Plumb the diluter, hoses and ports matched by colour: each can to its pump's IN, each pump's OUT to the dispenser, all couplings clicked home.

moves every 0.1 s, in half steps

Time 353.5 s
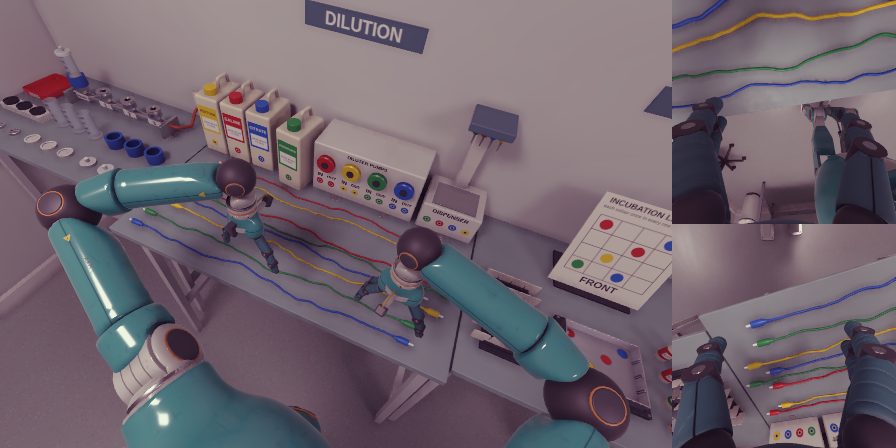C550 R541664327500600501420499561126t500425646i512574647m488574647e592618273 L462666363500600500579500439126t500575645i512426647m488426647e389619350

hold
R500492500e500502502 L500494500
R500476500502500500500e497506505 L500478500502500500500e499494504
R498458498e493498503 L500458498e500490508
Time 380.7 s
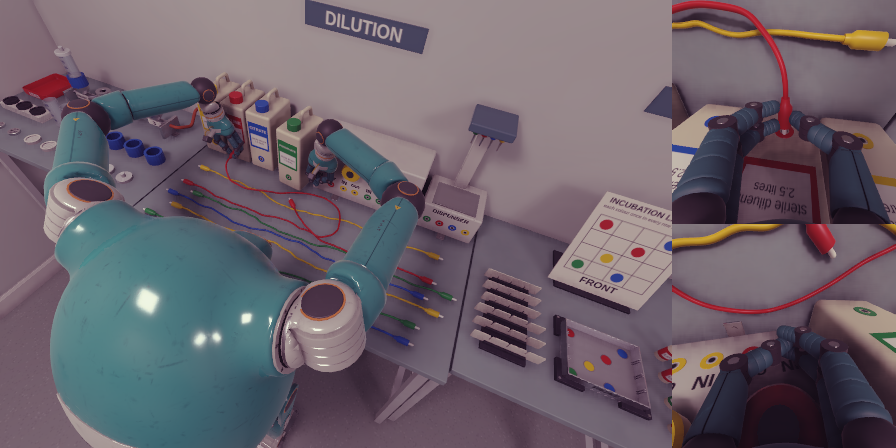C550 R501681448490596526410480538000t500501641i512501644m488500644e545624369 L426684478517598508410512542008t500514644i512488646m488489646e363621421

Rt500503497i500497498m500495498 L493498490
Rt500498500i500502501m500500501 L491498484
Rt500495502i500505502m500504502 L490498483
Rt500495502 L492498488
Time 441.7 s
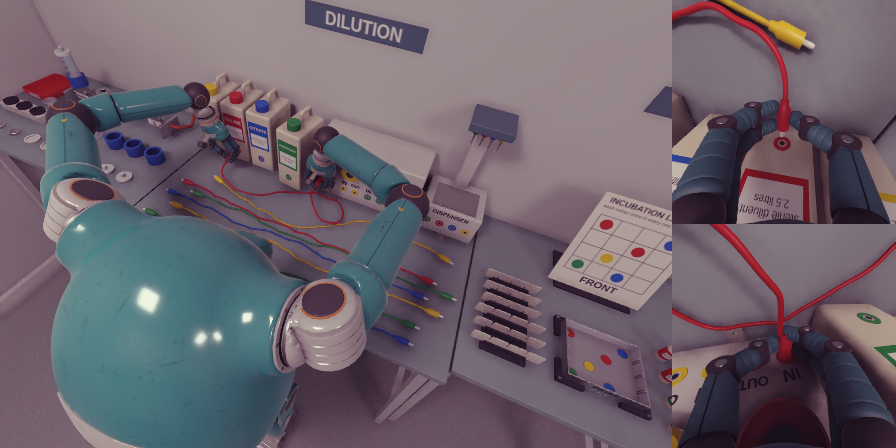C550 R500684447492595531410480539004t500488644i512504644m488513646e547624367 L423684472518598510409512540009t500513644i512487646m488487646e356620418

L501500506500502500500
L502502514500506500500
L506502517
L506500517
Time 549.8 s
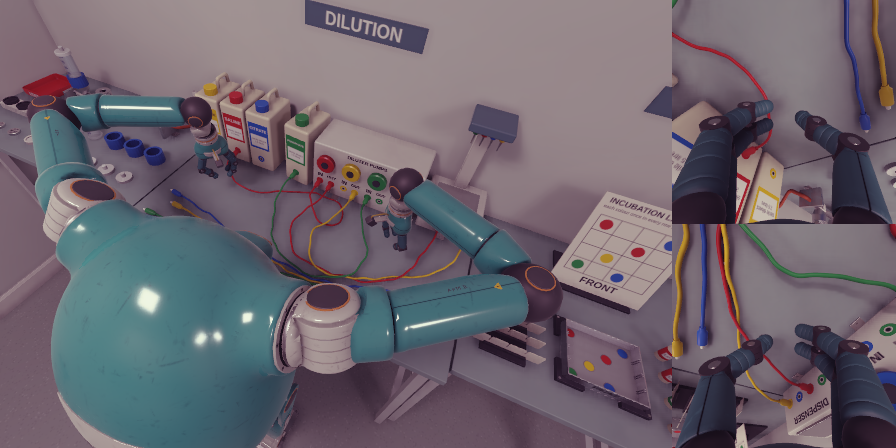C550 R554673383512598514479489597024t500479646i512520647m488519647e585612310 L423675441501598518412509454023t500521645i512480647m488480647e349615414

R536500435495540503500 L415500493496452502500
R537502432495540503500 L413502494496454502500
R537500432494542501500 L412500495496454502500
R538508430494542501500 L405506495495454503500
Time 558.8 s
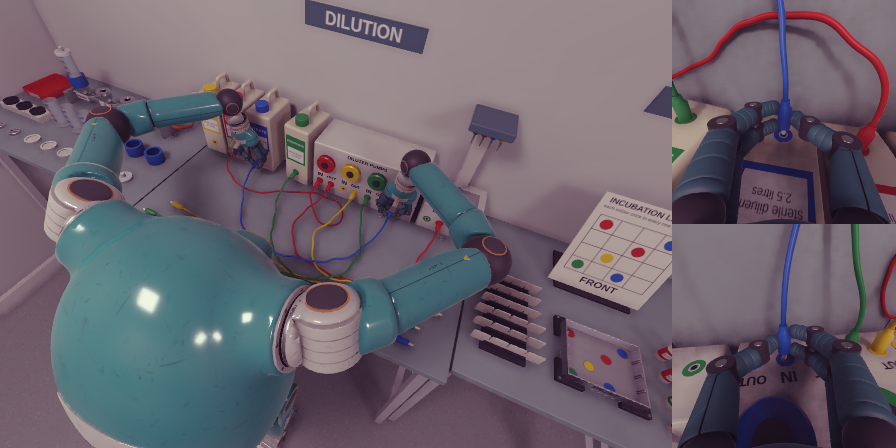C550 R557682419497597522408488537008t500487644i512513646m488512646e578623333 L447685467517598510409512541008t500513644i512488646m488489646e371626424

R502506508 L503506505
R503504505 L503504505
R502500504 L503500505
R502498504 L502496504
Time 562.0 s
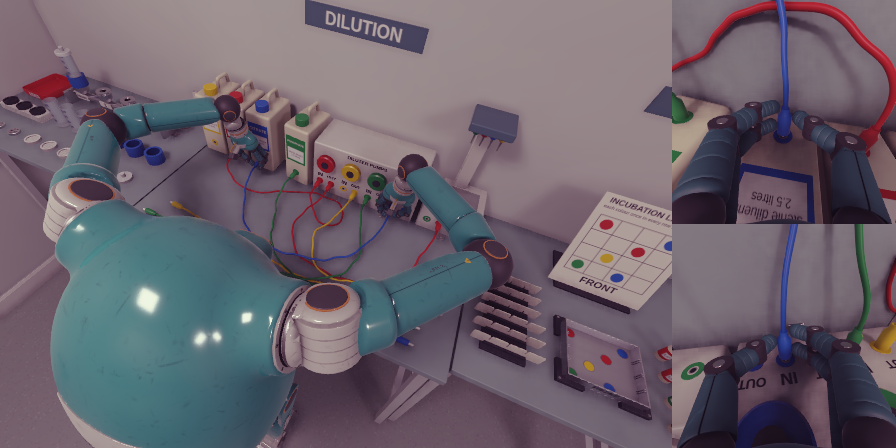C550 R557683419499596527409488540013t500484646i512513647m488515647e578623332 L447686467520596517409512540015t500518645i512488646m488485646e368627423

Rt500498500i500494500m500502500 L500502500502500499500i500505500
R500500500502500499500i500494500 Li500505500m500499500
Li500505500
R500500500i500494499 L501498502i500505500
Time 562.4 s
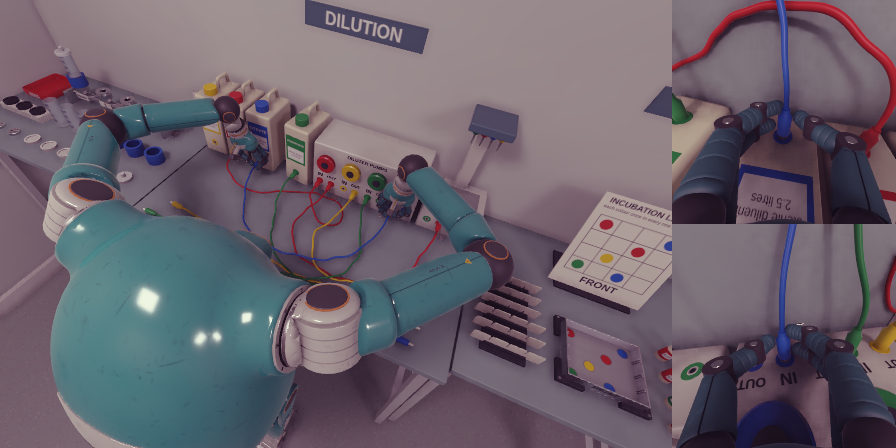C550 R557683419499596527409488540014t500482645i512509647m488517647e578624332 L447686467521596518409512540014t500519646i512492647m488483647e368627423

Ri500493499 L501498502i500505500
R503500501 L501498502i500506500
R503498503i500493499 L500496504i500507499
R505496506t500510497i500491496m500493498 L502498508t500483493i500513493m500512495
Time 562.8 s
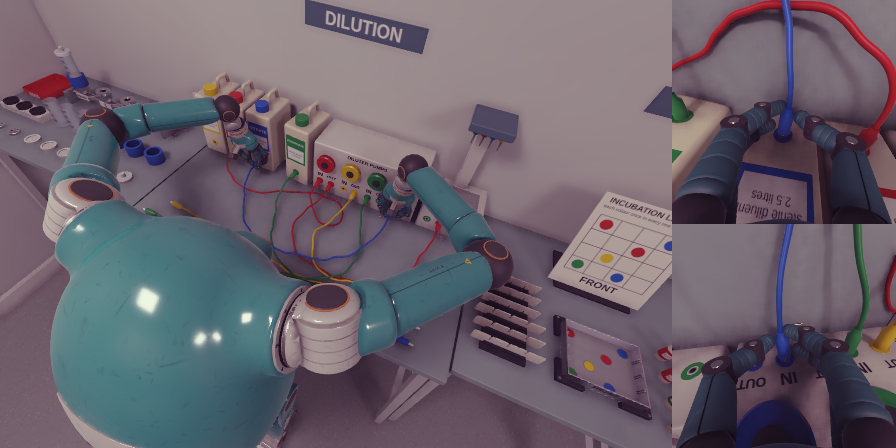C550 R557683420499596527409488540013t500481646i512506648m488517647e578624332 L447686467520596518409512540013t500519646i512495648m488484646e368627423

R508498512t500528486i500478487m500478491 L504498514t500466482i500526484m500526488
R510498517t500541472i500466476m500467482 L508498518t500455467i500535473m500535480
R513496523t500543467i500463473m500467480 L511496524
R515498528t500539472i500466477m500469482 L513498527i500533476
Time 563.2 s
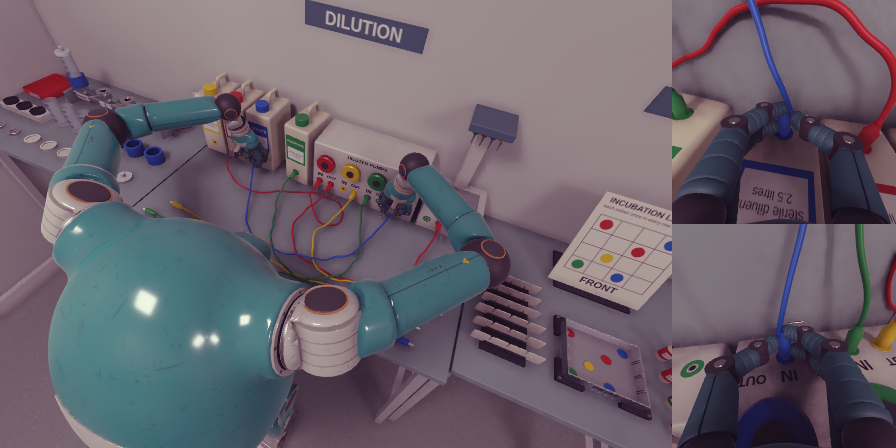C550 R558683420499596526409488540003t500488643i512504646m488512645e578624333 L448685468520596517409512540002t500513643i512499645m488489644e370627424

R516498530 L510500531t500460470
R518500529 L511500533
R514500526t500537473i500466477 L510502531
Rt500537472i500466476m500468481 L510500526
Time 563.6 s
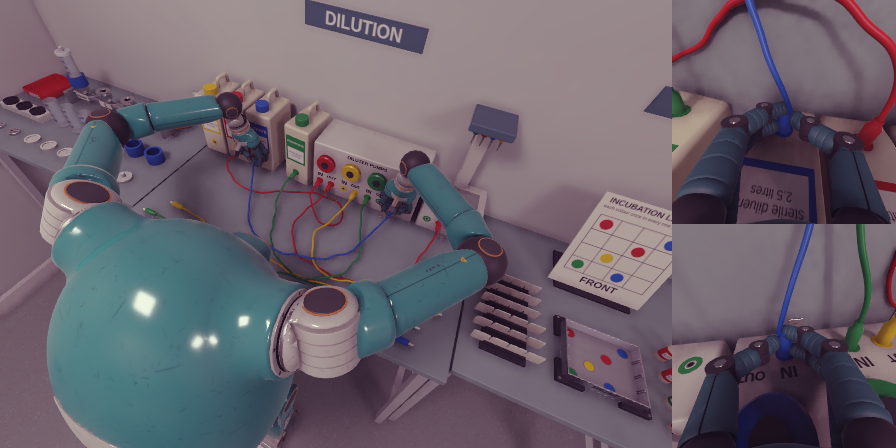C550 R558683421498597526409488540002t500488643i512503646m488512645e577624335 L448685469520597517409512540002t500513643i512499645m488489644e371628424

hold
R514502526t500538471i500465475m500467480
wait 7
R510502517 L508500516
R506500508 L503500507
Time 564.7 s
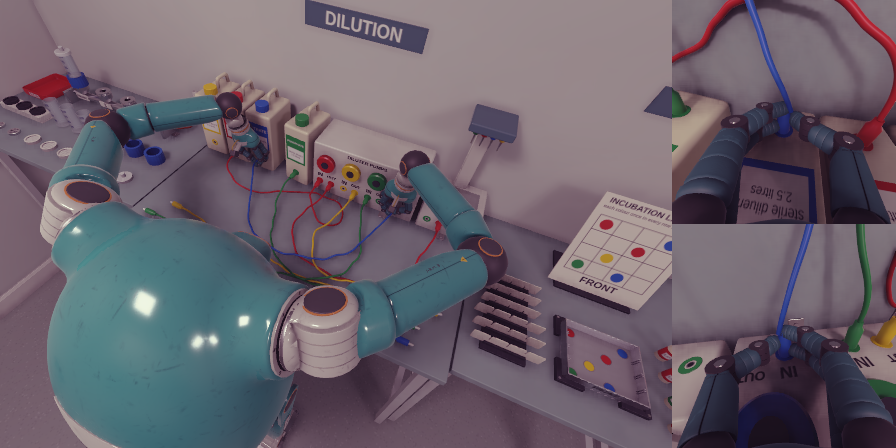C550 R558683421499597526409488540002t500488643i512503646m488512645e577624334 L448685469520596517409512540002t500513643i512499645m488489644e371628424

R501500502 L501500502
R499500498 L498500496
R498500496 L497500495
hold
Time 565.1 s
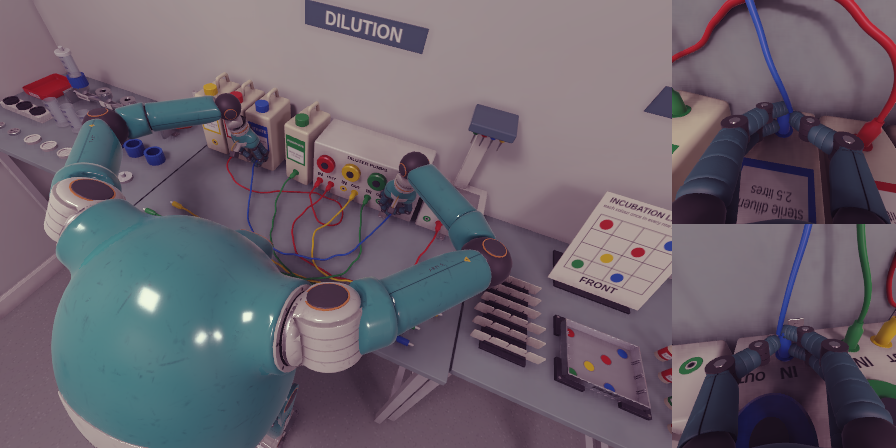C550 R558683421499596527409488540002t500488643i512503646m488512645e578624333 L448685469521596519409512540002t500513643i512499645m488489644e369627424

R498500496t500535476i500468479m500471484
Rt500532480i500471482m500474486
Rt500535475i500468478m500470483
Rt500538471i500465475m500467480
Rm500468481 Lt500461471i500532477
R499500498t500529481i500476484m500476487 L498500496t500470481i500521486m500523488
Rt500509496i500498496m500493497 Lt500489495i500500497m500506497
R500500500t500493502i500514500m500506501 L499500498t500505502i500484502m500493502
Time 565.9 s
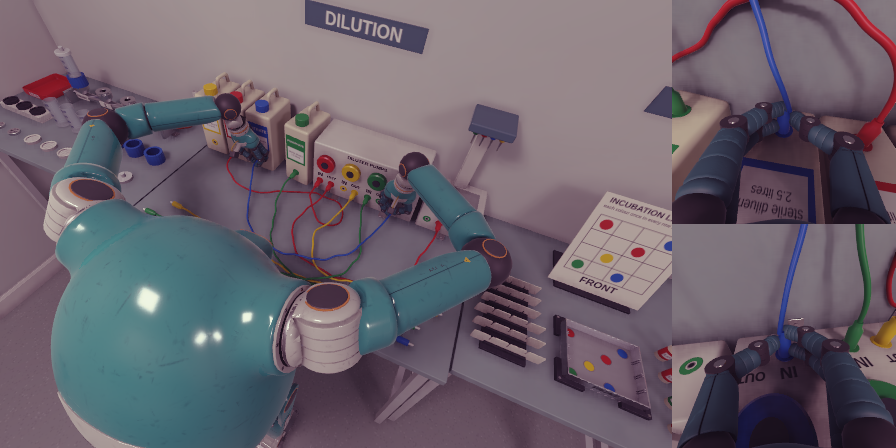C550 R558683421499596527409488540004t500488643i512506646m488512645e578624333 L447685469521596519409512540004t500513643i512496645m488488645e369627424

Rt500491503i500515501m500508502 Lt500508502i500483501m500492502
R498498496t500490503i500513500m500508501 L499498494t500509503i500485501m500492502
R496494491t500494502m500505501 L496494491i500492500m500495501
R493482481500504500500t500499500i500502500m500502500e507482486 L491484484500496500500t500501500i500498500m500499500
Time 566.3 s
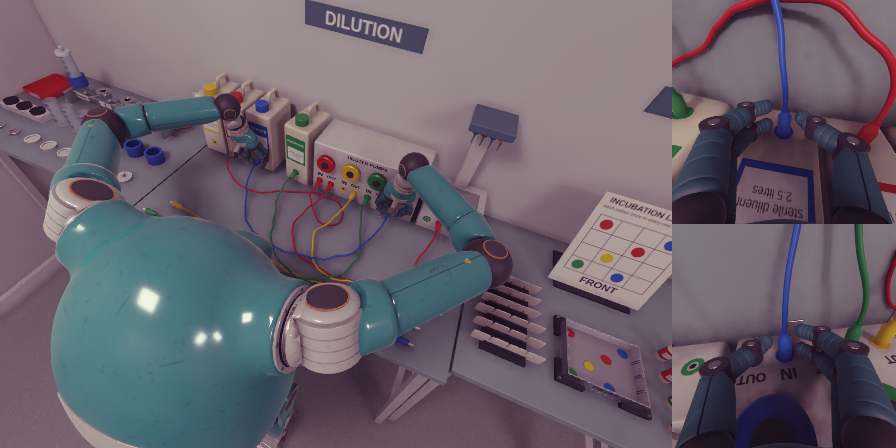C550 R558682420499596527409488540025t500478646i512521646m488520647e578623332 L447685468520596518409512540025t500522646i512479647m488480647e368627423

R490472469498510501500i500499500m500499500 L488476475498490501500i500501500
R492466453498520501500m500499500 L479468464496478502500i500502500
R496470438496530502500 L468466455496468500500
R505472425496536502500 L458468451496460500500
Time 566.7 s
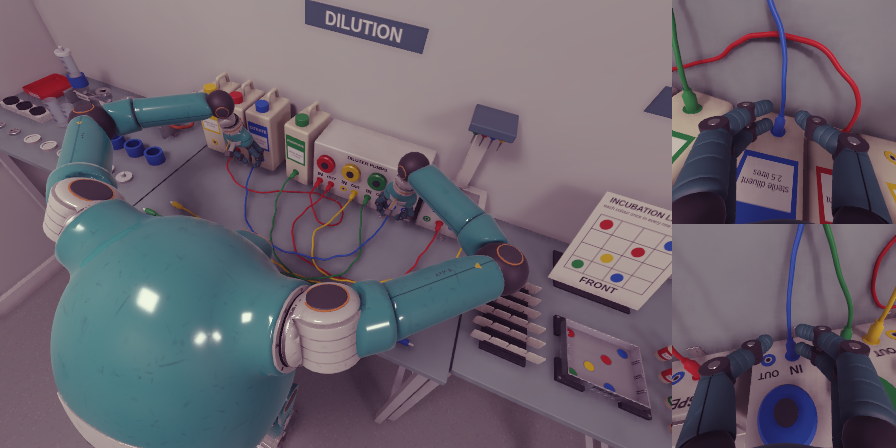C550 R556676410503597526416488553024t500479645i512520646m488520647e581618325 L442678461517596520404512525024t500521645i512480646m488480647e363623421

R511480420495538503500 L448476449494458501500e455468479
R518488419495540503500 L444486451495456503500
R521494422495542503500 L441492454495454503500
R524498423495542503500 L443496458494454501500
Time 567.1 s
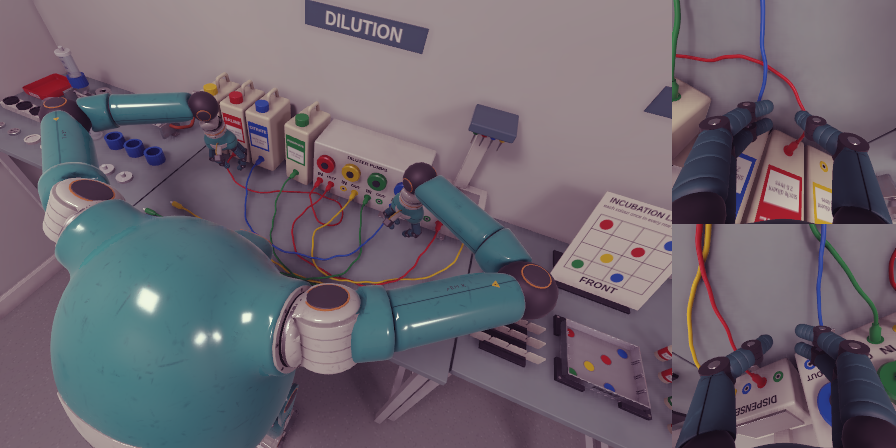C550 R560673393508597521435489575024t500479645i512520646m488519647e585613312 L430675450509597522401511492023t500521645i512481646m488480647e353617416

R525500425495542503500 L443500458492456502500
R525500425495542503500 L441502459492456502500
R524500427496540502500 L442500461494456501500
R525500425496540502500 L442500461494456501500
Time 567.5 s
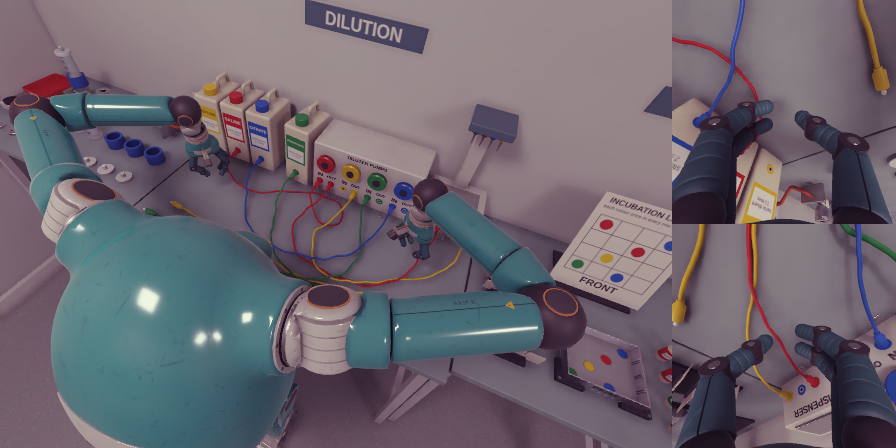C550 R565673376512598515462490592024t500479645i512520646m488519647e585608298 L417675441502598519409510460023t500521645i512481646m488480647e345613410

R525498425495542503500 L441500459495454503500
R524498423495542503500 L441502457495454503500
R526502422495540503500 L439502458494456501500
R527508419495540503500 L436510457494456501500
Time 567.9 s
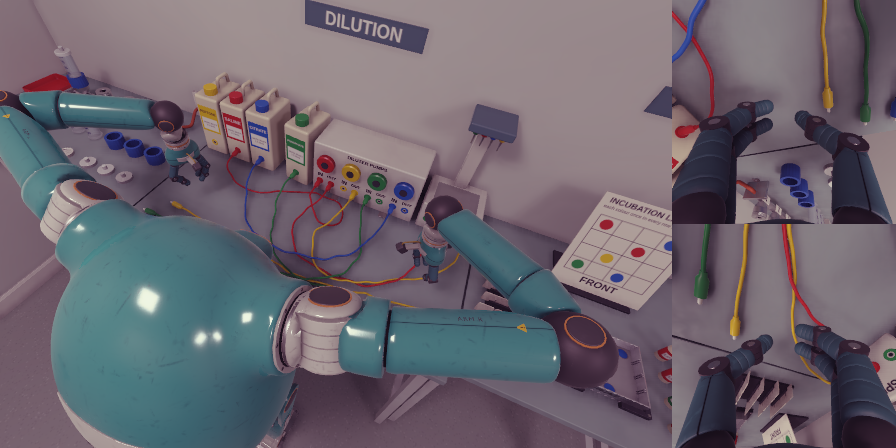C550 R571673359514599508492493599024t500479645i512520646m488519647e583601284 L404675432495599515428507431023t500521645i512481646m488480647e337606401

R528516417495540503500 L437520459496456502500
R523530430496532502500 L449534466496464502500
R516542449498524501500 L462544476496474500500
R510544473498514501500 L479544488
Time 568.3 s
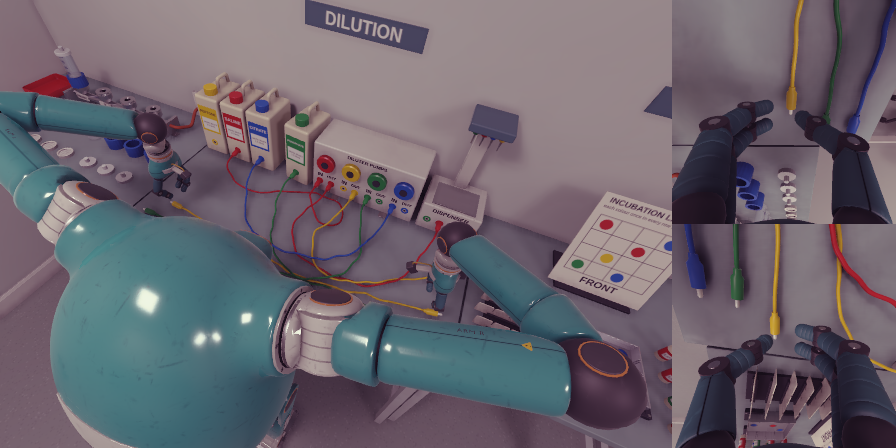C550 R576679344514599502517495598024t500479645i512520646m488519647e579595274 L393681424491599510449504414023t500521645i512481646m488480647e332600393

R504538489 L492534497500496500500
R501526497 L500524500
R502514499 L500514500
R500506500
